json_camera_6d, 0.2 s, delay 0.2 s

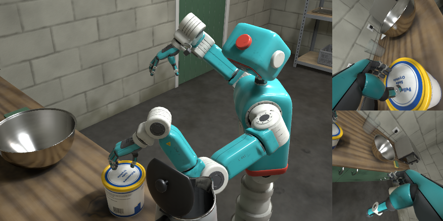R -5 -115 1017, 0 87 50, -100 -2 4, 63, tips 10 -8 81, 14 69 82, 3 70 83, -8 70 80, -19 69 68. L -108 139 857, -9 86 49, 100 10 1, 31, tips 10 -10 82, 14 -51 83, 3 -51 82, -8 -52 80, -19 -53 72. Camera 1585, -1 -87 -49
{"right": {"position": [-0.005, -0.115, 1.017], "rotation": [-0.044, 0.497, -0.867, -0.999, -0.021, 0.039], "gripper": 0.063, "thumb": [0.010, -0.008, 0.081], "index": [0.014, 0.069, 0.082], "middle": [0.003, 0.070, 0.083], "ring": [-0.008, 0.070, 0.080], "little": [-0.019, 0.069, 0.068]}, "left": {"position": [-0.108, 0.139, 0.857], "rotation": [0.042, -0.492, 0.869, 0.995, 0.099, 0.008], "gripper": 0.031, "thumb": [0.010, -0.010, 0.082], "index": [0.014, -0.051, 0.083], "middle": [0.003, -0.051, 0.082], "ring": [-0.008, -0.052, 0.080], "little": [-0.019, -0.053, 0.072]}}

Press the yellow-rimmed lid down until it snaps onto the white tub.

{"right": {"position": [-0.004, -0.115, 1.018], "rotation": [-0.044, 0.496, -0.867, -0.999, -0.021, 0.039], "gripper": 0.063, "thumb": [0.010, -0.008, 0.081], "index": [0.014, 0.069, 0.082], "middle": [0.003, 0.070, 0.083], "ring": [-0.008, 0.070, 0.080], "little": [-0.019, 0.069, 0.068]}, "left": {"position": [-0.112, 0.161, 0.864], "rotation": [0.091, -0.491, 0.866, 0.996, 0.065, -0.067], "gripper": 0.031, "thumb": [0.010, -0.010, 0.082], "index": [0.014, -0.050, 0.083], "middle": [0.003, -0.051, 0.082], "ring": [-0.008, -0.052, 0.080], "little": [-0.018, -0.053, 0.072]}}
